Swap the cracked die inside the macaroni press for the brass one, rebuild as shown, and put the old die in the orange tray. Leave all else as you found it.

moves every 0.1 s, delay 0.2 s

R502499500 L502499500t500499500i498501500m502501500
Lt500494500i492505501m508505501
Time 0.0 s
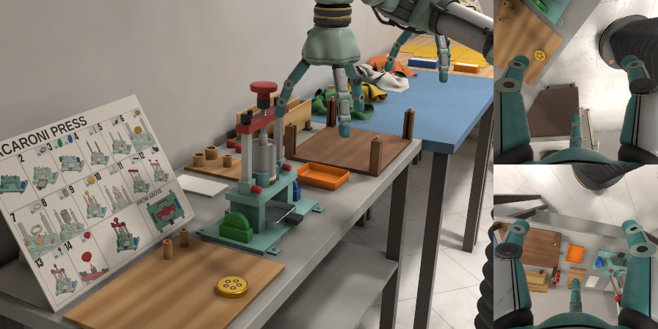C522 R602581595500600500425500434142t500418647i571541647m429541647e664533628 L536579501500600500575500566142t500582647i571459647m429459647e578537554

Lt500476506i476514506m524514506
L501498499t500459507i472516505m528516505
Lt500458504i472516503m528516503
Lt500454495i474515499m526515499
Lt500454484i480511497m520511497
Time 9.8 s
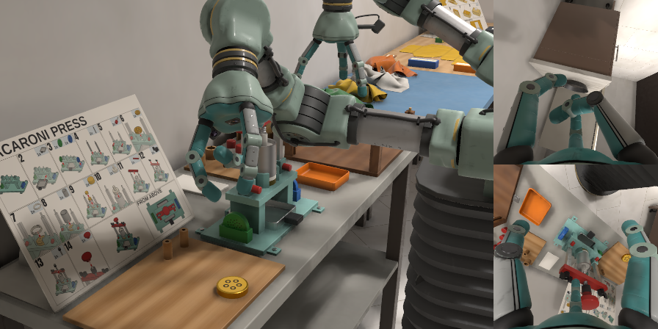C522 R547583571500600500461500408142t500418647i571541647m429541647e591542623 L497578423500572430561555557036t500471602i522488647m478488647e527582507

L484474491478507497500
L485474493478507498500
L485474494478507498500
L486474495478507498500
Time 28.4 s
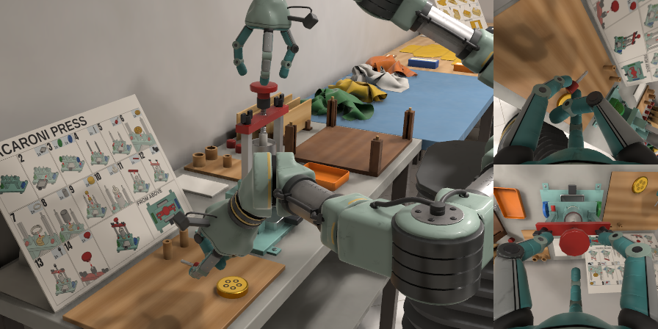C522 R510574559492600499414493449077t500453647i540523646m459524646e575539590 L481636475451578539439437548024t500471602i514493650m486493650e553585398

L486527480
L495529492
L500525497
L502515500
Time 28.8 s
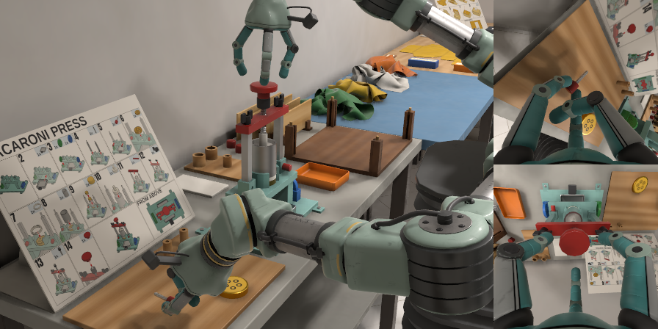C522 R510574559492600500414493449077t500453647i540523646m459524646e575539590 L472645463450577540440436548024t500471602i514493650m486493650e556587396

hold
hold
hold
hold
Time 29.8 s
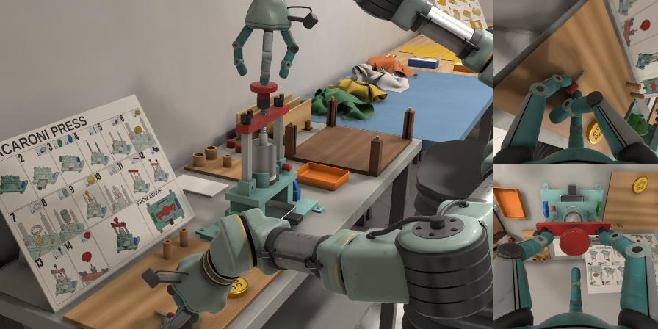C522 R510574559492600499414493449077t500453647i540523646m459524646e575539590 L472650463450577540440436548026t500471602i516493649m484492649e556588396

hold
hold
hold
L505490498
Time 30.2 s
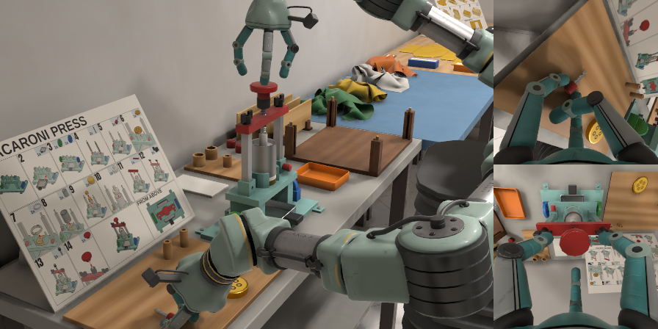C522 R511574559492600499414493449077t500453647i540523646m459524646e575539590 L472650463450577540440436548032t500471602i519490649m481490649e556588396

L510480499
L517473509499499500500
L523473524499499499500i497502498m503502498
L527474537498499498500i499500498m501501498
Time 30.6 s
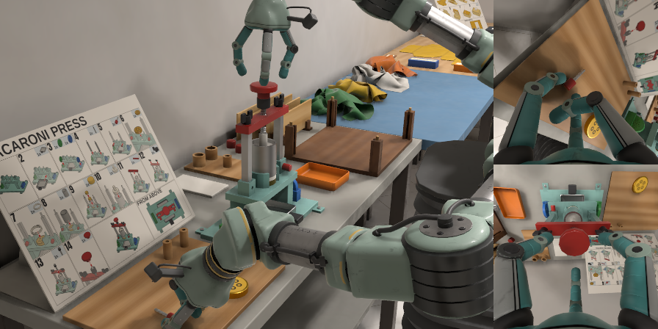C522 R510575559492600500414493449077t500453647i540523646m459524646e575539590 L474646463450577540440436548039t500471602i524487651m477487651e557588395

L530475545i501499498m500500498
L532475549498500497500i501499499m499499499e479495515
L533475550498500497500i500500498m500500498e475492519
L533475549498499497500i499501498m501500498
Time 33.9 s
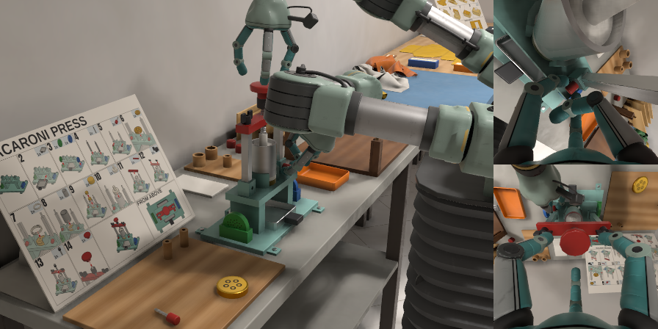C522 R510574559492600499414493449077t500453647i540523646m459524646e575538589 L525628571444576532434436539030t500471602i517490647m482490648e523571494

Li495503500m506504499
Li495502500m505503500
Li495501500m505503499
Li493501499m507503498
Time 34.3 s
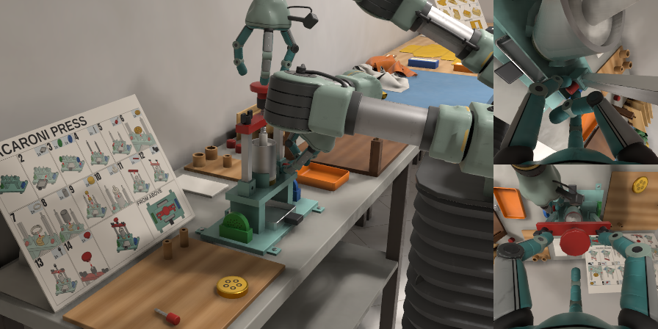C522 R511574559492600499414493449077t500453647i540523646m459524646e575538589 L525628571444576532434436539025t500471602i515492648m486492649e523571494

Li492501499
hold
hold
R502507500500500499500 L507499497
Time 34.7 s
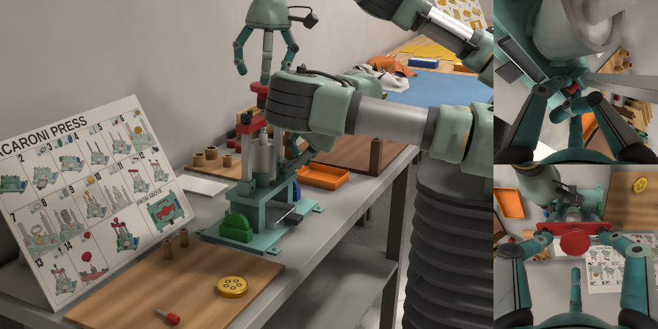C522 R511574559492600499414493449077t500453647i540523646m459524646e575538589 L525628571444577532434436539024t500471602i514492650m487493649e523570494

R501514500500500498500 L513499494
R501520501500500497500 L518499491
R501519500500500497500 L518499490
R502520500500500497500 L518499490e501498502
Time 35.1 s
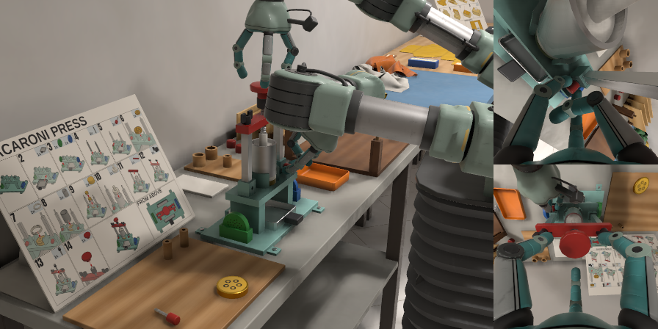C522 R510577559493600499414494449077t500453647i540523646m459524646e574540590 L526628570444576532434435538024t500471602i514493651m486494649e523570494

R502519500 L517498489500500499500
R502518500500500498500 L515495483498501496500
R501516500500500498500 L511492474497502494500
R501510500 L499493463497503494500
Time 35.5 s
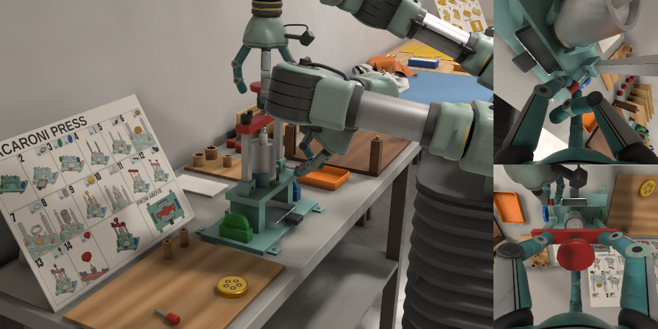C522 R510584559497600500414497450077t500453647i540523646m459524646e572544591 L532628567444576532434436538024t500471602i514493651m486494649e524567495

L486495455498503496500
R502500499 L476497449499503498500e490517429
L471497447499503500500
L470498445499503500500
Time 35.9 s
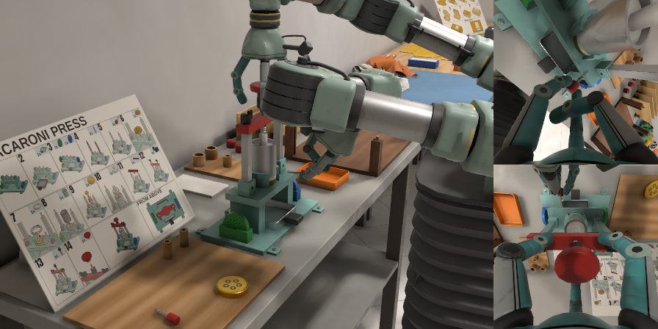C522 R510589559499600499414499449077t500453647i540523646m459524646e571547592 L533626555450581531431441542024t500471602i514493651m486494649e521565482

L469498445499503500500
L470498446499503499500
L470498446500503500500
L469500447500503500500
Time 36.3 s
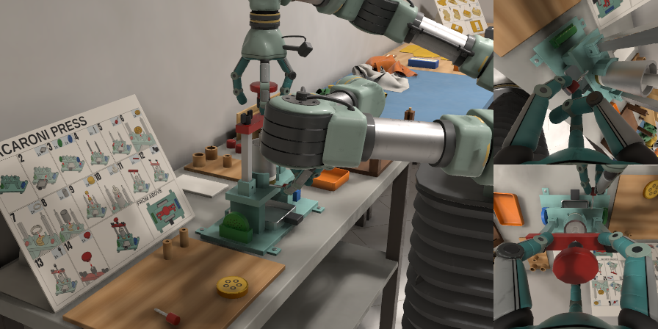C522 R510589559499600500414499449077t500453647i540523646m459524646e571547592 L521626535452582532432442546024t500471602i514493651m486494649e521572453

L468503447500503501500
L467506449500503501500
L466509450501502502500
L465513451501501503500
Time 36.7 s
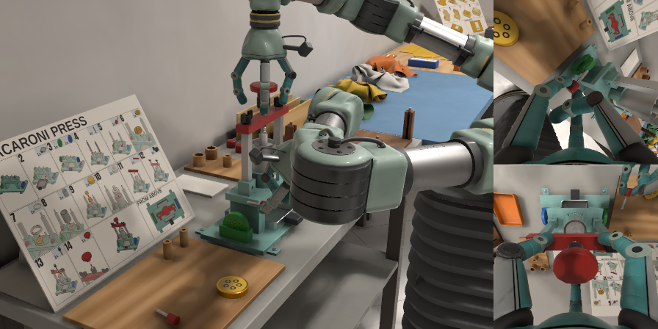C522 R510589559499600500414499449077t500453647i540523646m459524646e571547592 L510626515454582534434443548023t500471602i514493651m486494649e530578426

L465516452502501503500
L464517453502501503500
L464517454502501503500
L466518455502501503500
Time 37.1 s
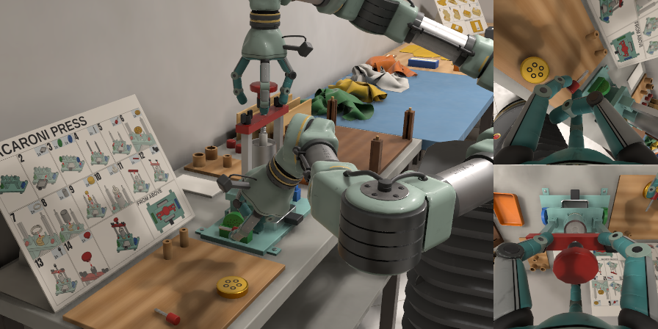C522 R510589559499600500414499449077t500453647i540523646m459524646e571547593 L497631497453580536436440549024t500471602i514493651m486494649e543584408

L469520459501501503500
L478525470501501503500
L487529482
L496529493
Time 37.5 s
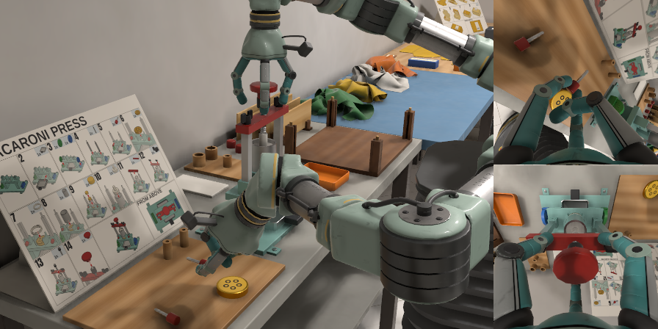C522 R510589559499600500414499449077t500453647i540523646m459524646e571547593 L483639481451578539439437548023t500471602i514493651m486494649e552586399

L499524498
L501515501
hold
hold
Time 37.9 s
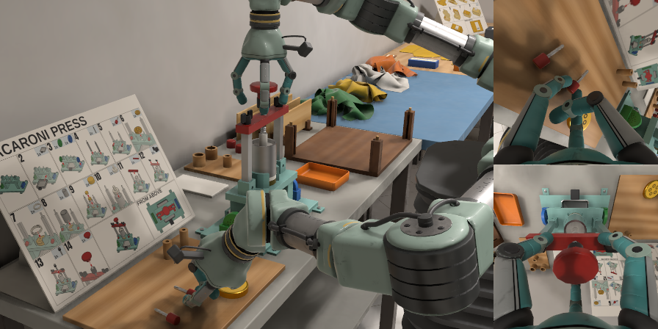C522 R510589559499600500414499449077t500453647i540523646m459524646e571547593 L480649476450577540440436548024t500471602i514493651m486494649e553589399

Li495498499
hold
Li495497499
hold
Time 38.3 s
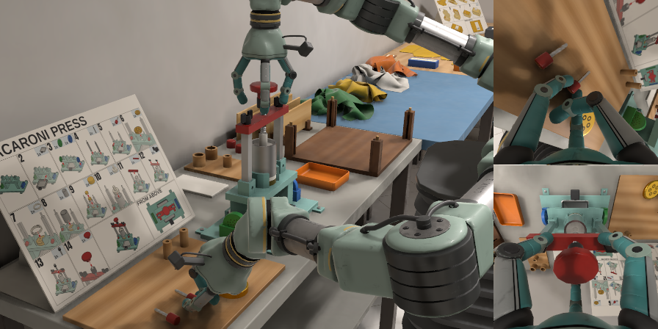C522 R510589559499600500414499449077t500453647i540523646m459524646e571547593 L480651476449577540440436548023t500471602i513495650m486495649e553590399

Li504497500m496497500
hold
Li504498500m496497500
Li505497500m495497500
Li507496501m494496500
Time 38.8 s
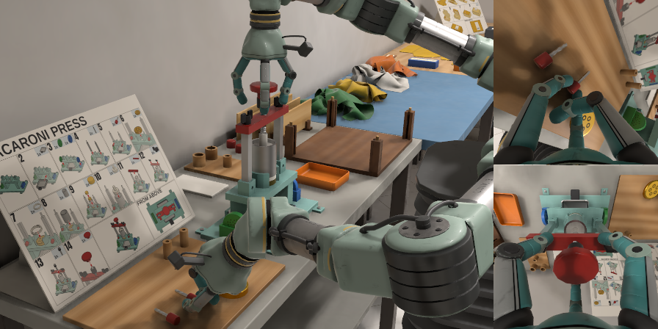C522 R510589559499600500414499450077t500453647i540523646m459524646e571547593 L479651476449577540440436548024t500471602i514495649m485494649e553590399

Li509495502m493495501
Li510493503m490493503
Lm492494503
L502500500i506493503m495495503
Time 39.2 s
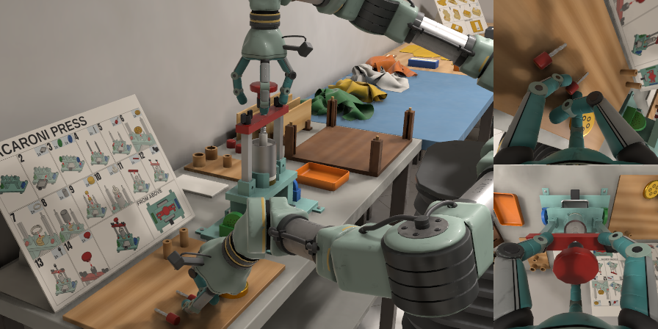C522 R510589559499600500414499449077t500453647i540523646m459524646e571547593 L479651476449577540440436548028t500471602i517494648m482493648e553590399

hold
hold
hold
hold
Rt500505500i496497500m504497500 L505490499i500498502m499499502
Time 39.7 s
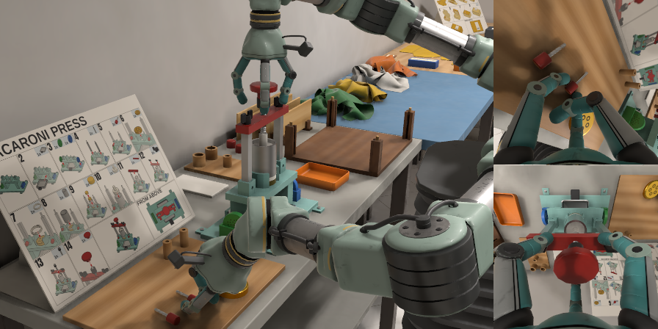C522 R510589559499600500414499450077t500453647i540523646m459524646e571547592 L479650476449576540440435548032t500471602i520492650m480492649e553590399

L509478499499500498500i501497503m498498503
Rt500505500i496498500m504497500 L512464508496499494500i500497503
Rt500505500i496498500m504498500 L513457521493498489500i500499498m500499498
Rt500505500i496498500m504498500 L513453533490497485500i501498497m501499496e463482532
R502499502500500500500t500505500i496498500m504498500e498500497 L513451539489496484500i503497497m500498496e457475543
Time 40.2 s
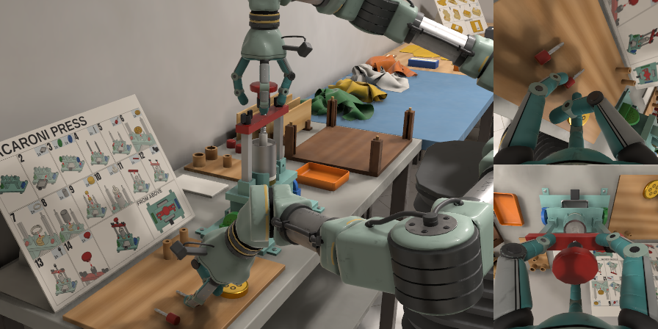C522 R510589559499600500414499449069t500458647i537521646m463521646e571547592 L482645476451578539438438548035t500471602i521489653m478490652e554588398

R501499501t500505500i496498500m504498500e498502495 L513450540488496483500i501499497m500498498e456467550
Rt500506500i496498500m504498500 L514450540487496483500i500500497
Rt500506500i496498500m504498500 L514449539487496482500
Rt500506500i496498500m504498500 L514448540487495483500m500500499
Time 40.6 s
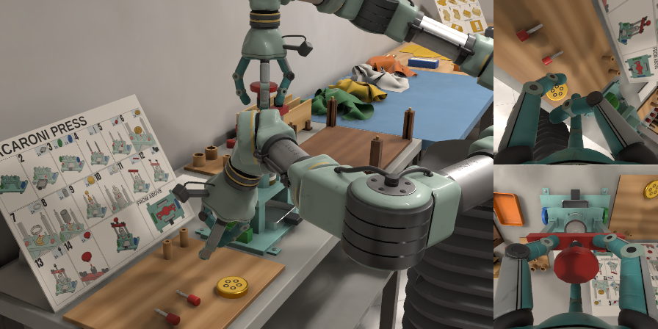C522 R510589559499600500414499449059t500464647i533519647m467519647e571547593 L486628488466590526426457552036t500471602i522487649m479488647e540580411

Rt500506500i496498500m504498500 L513450539488495483500
Rt500505500i496497500m504498500 L513453537489496484500
Rt500505500i496497500m504498500 L511462531491497486500
Rt500505500i496497500m504497500 L509471523493498490500
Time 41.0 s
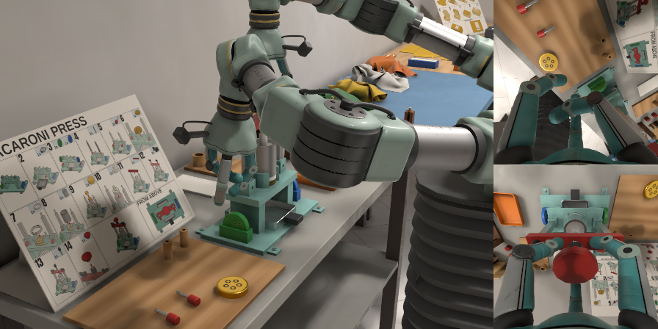C522 R510589559499600500414499449047t500471647i528516647m471517646e571547592 L491611502486598510416483552035t500471602i521488647m479488647e529563432

Rt500505500i496498500m504497500 L505483512
Rt500505500i496498500m504497500 L503492505498499498500
Rt500505500i496498500m504498500
Rt500501500i496498500m504498500
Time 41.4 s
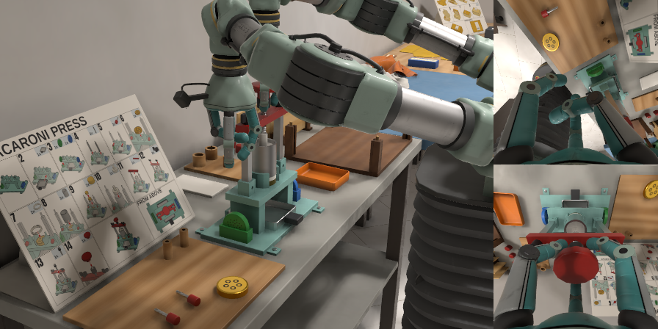C522 R510589559499600500414499449035t500478647i524513647m476514647e571547592 L494600510499600500414499550036t500471602i521488647m479488646e527551448

Ri496498500m504498500
Rt500500499i496498500m504498500
Ri496498500m504498500
Ri498499500m504498500
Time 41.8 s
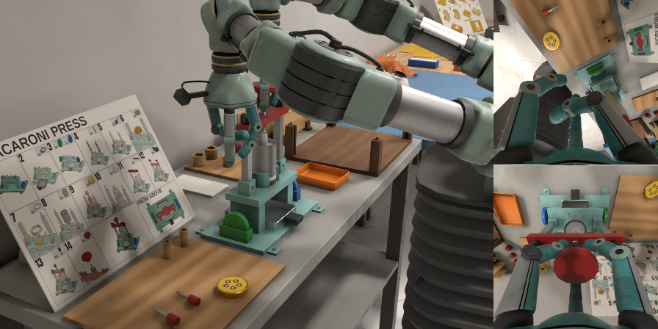C522 R510589559499600500414499449028t500479647i519511647m480511647e571547592 L495600511500600500413500550035t500471602i521488647m479488646e527551449

Rt500509497i491495496m509495496
Rt500524487i473484481m527485481
Rt500536476i460477463m540477463
Rt500538472i458475456m542475457
Rt500537473i458475457
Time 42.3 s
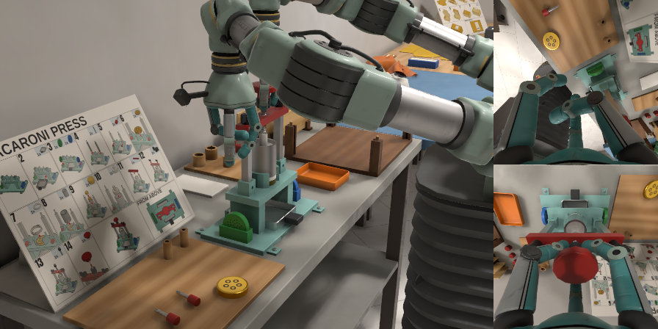C522 R510589559499600500414499449022t500480646i516510646m484510646e571547592 L495600511500600500413500550035t500471602i521488647m479488646e527551449

hold
Rt500536474i459475458
R502494500
R502488501
R502482501
R502478501
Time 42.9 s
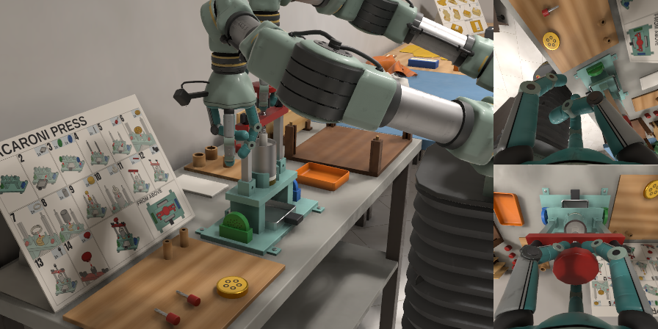C522 R510589559499600500414499449020t500482645i516510645m485510646e571547592 L494600511500600500413500550036t500471602i521488647m479488646e527551449

R503476501
R503476501
R503478500
R503480500
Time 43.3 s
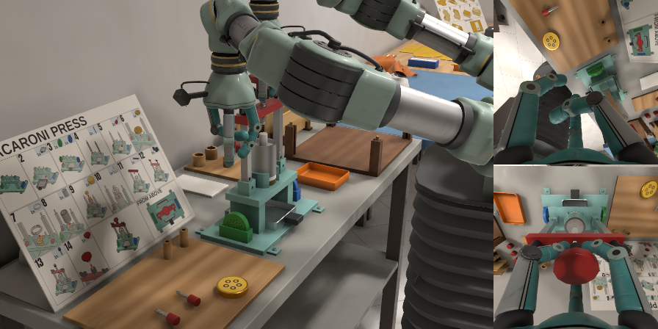C522 R510584559499600500414499449020t500482645i516510645m485510646e572543589 L494600511500600500413500550035t500471602i521488647m479488646e527551449

R503484500
R503488501
hold
hold
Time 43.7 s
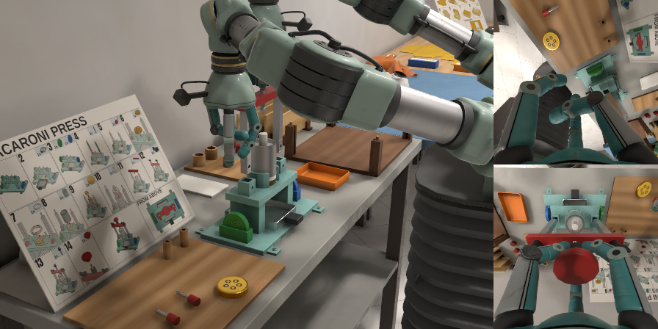C522 R510577559499600500414499450020t500482645i516510646m485510646e573540585 L494600511500600500413500550035t500471602i521488647m479488646e527551449

hold
hold
hold
R505497501 L502498500
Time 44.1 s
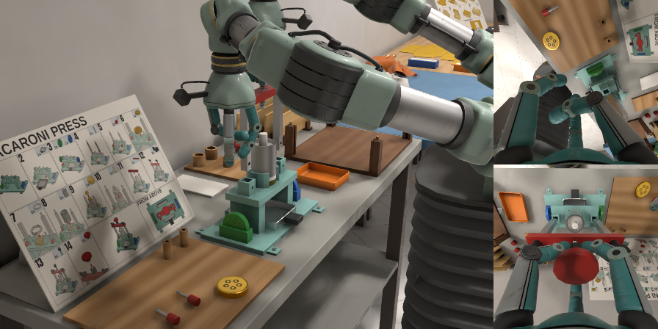C522 R510576559499600500414499449020t500482645i516510645m485510646e573539584 L494600511500600500413500550036t500471602i521488647m479488646e527551449

R505498501
hold
hold
hold
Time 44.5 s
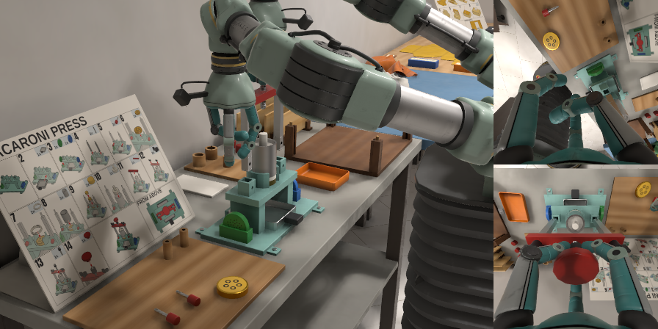C522 R510576559499600500414499449020t500482645i516510645m485510646e573539585 L494600511500600500413500550035t500471602i521488647m479488646e527551449

R516496493 Lt500512520i496502500m503502500
R529496486m540474458 Lt500549543i499500500m501501500
R541496480 Lt500546538i499500500
R547496480 L503497502t500536522
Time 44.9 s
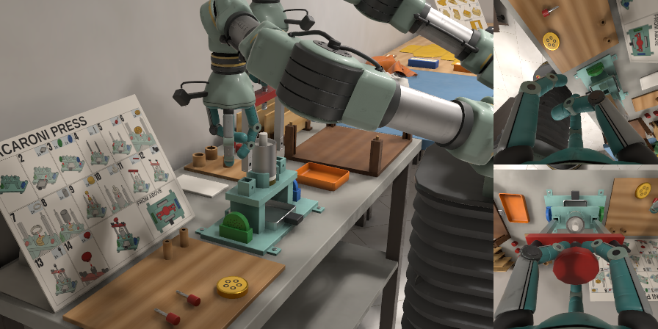C522 R512577558499600500414499449020t500482645i516510646m485510645e574539586 L494600510500600500413500550030t500477614i520489647m480489646e527551449

R551497487500499500500 L506494510t500515506
R554496497500497499500 L509491522
R554496514500495499500 L514489537t500503501
R553495528499494499500 L518490549
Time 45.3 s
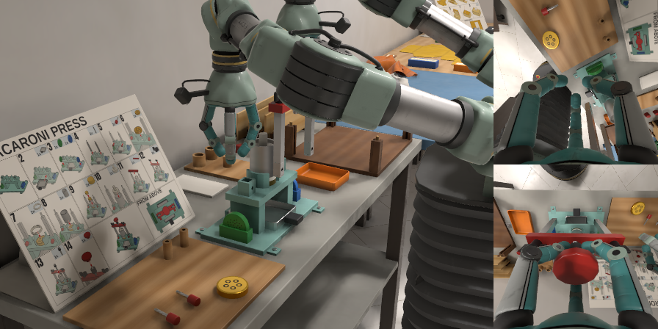C522 R529577551498600500414499449020t500482645i515510645m485509646e577538597 L495599512500600500413500550028t500521646i520488647m480489646e527550449

R551495537499493499500e524507548 L519493551
R550494540500493499500e528507547 L518496548
R549494540500493499500e531505544 L516498542e501495538
R548494539500493499500e536503543 L516499539e502496538
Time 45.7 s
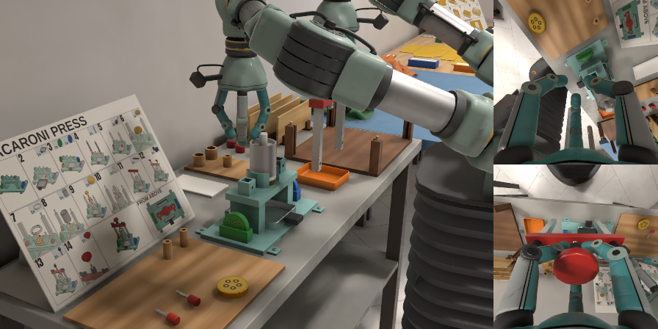C522 R547576561499600499418499442020t500482645i515510645m485509646e585539614 L501596529500600499413500550030t500523646i520488647m480489646e526547462

R549494539500493499500e540502541 L516501540e502498539
R549494539500492499500e542503539 L517504542
R549494539500492499500e545503536 L516508541
R548494539500493500500e548504534 L514511536
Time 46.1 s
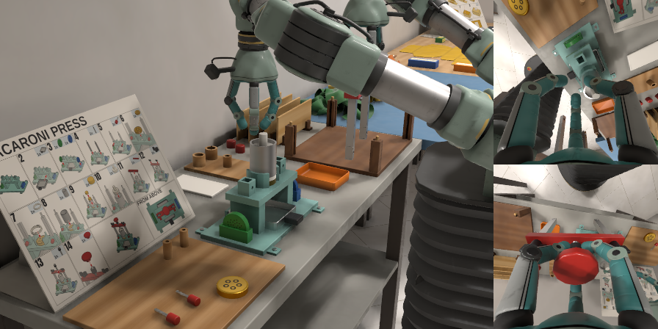C522 R565576576499600499424499435020t500482645i515510645m485509646e597541630 L506597544500600499413500550030t500523647i520488647m480489646e527544475

R548494538501493500500e552504532 L510516527
R548494538501493500500e555504529 L508519519
R548494537501493499500e558505526 L505520509
R547494537500493499500e560506522 L503517503
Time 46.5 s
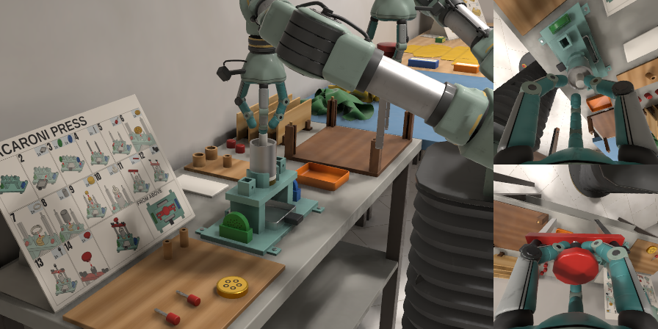C522 R582575591498600499430498428020t500482645i515510645m484509646e615543643 L511602557500600499413501550030t500523647i520488647m480489646e528546488

R545494535500493499500e560507518 L501510499
R542495532500494499500e556508513
R533495525501495499500e545507509
R524496517501496499500e531504504
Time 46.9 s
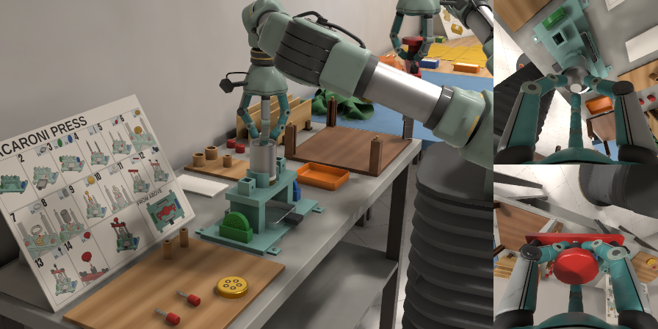C522 R599574605499600499437498423020t500482645i515510645m484509646e637546652 L511607559500600499413500550030t500523647i520488647m480489646e527550490

R512495508e516501502
Re505500501
Rt500536475i460474458m541474457
hold
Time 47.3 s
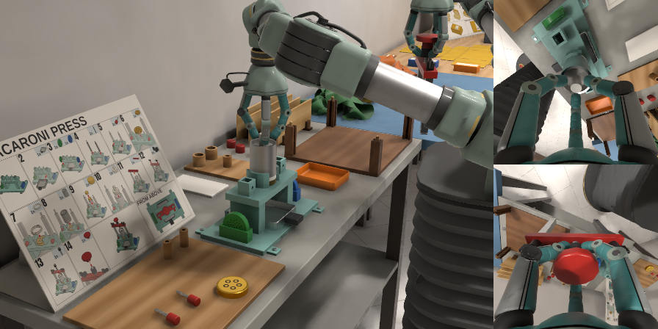C522 R607574611500600499440499420020t500482645i515510645m484509646e651548654 L511607559500600500413500550030t500523647i520488647m480489646e527550490

hold
hold
hold
R500496497
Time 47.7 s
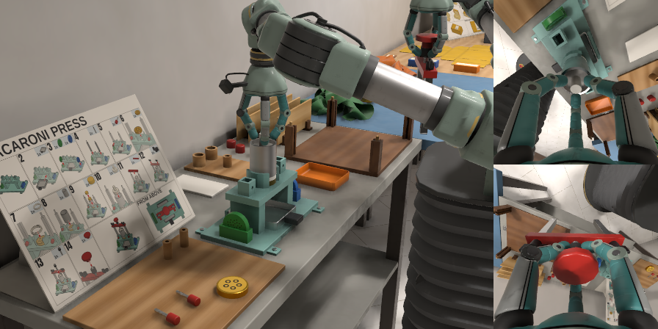C522 R607574611500600500440500420020t500482645i515510645m484509646e651548654 L511608559500600500413500550030t500523647i520488647m480489646e527550490

R499495496 L500498497
R498495495 L500498496
hold
hold
hold
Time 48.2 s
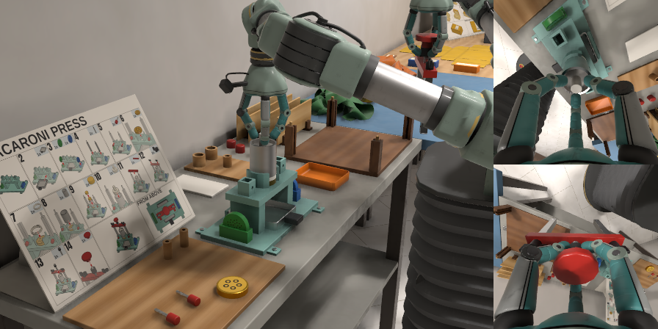C522 R606574611500600500440500420020t500482645i515510645m484509646e650548654 L511607559500600500413500550030t500523647i520488647m480489646e527550490

hold
Lt500495500i495503500m504502500
hold
Lt500495500m504502500
Lt500495500i495503500m504502500
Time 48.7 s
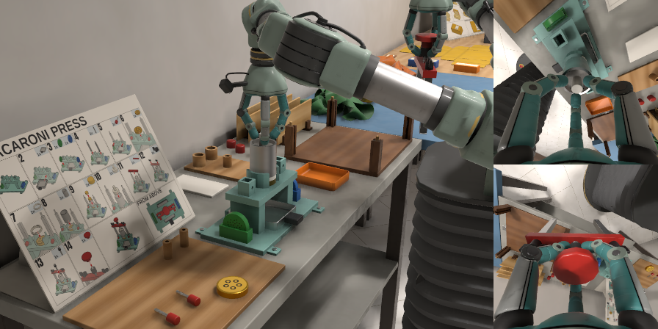C522 R606574611500600500440500420020t500482645i515510645m484509646e650548654 L511607559500600500413500550026t500521647i518490647m482490647e527550489

Lt500495500i495503500m504502500
Lt500497500i495503500m504502500
Lt500501500i499501500m504503500
Lt500495498i494504497m505503498
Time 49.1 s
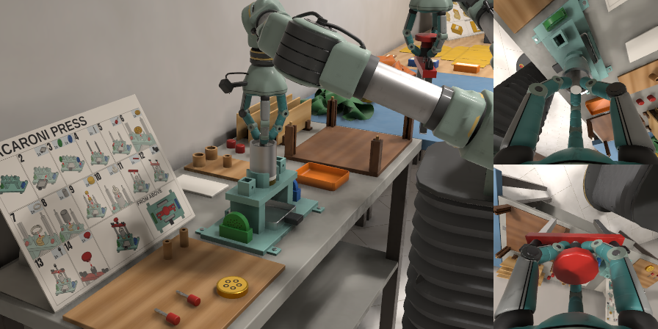C522 R606574611500600500440500420020t500482645i515510645m484509646e650548654 L511607559500600500413500550016t500516647i513492647m486492647e527550489

Lt500488495i487508492m512507493
Lt500484492i481510488m517509489
Ri460473458 L501495498t500487494i485508491m513508492
L501487498t500488494
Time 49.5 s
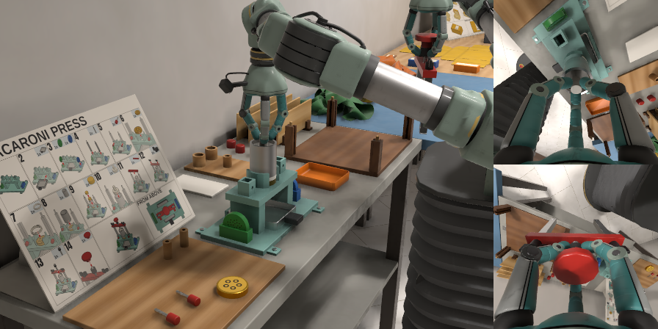C522 R606574611500600500440500420020t500482645i515510645m484509646e650548654 L511607559500600500413500550013t500515647i512493647m487493647e527550489

L501480498m513508492
L501476499
L499475496
L496473490
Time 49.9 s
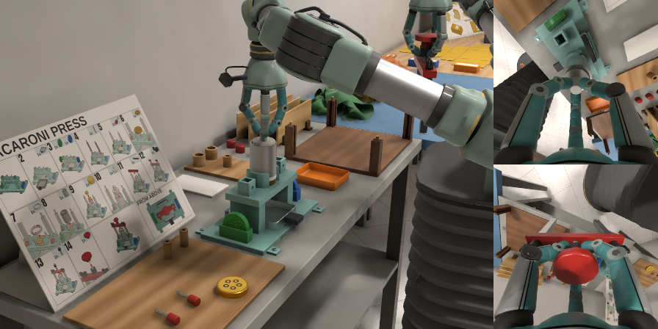C522 R606574611500600500440500420020t500481645i515509645m485509646e650548654 L511603558500600500413500550013t500515647i512493647m487493647e528548490

L491478482t500488494i485510490m514509491
L486488475t500486493i483511489m516510490
L482502468t500485492i481512487m518511488
L477514461t500484491i480512486m519511487
